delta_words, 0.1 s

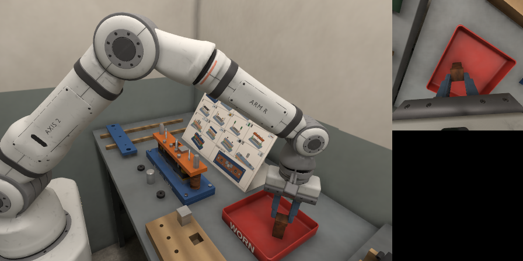R 233 422 404, 1 100 1, -92 1 39, 28. Base. Camera 490, 2 44 90, 100 -4 0

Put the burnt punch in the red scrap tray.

R left 1 down 3 away 1 tipaway 0 open 13 B500500500
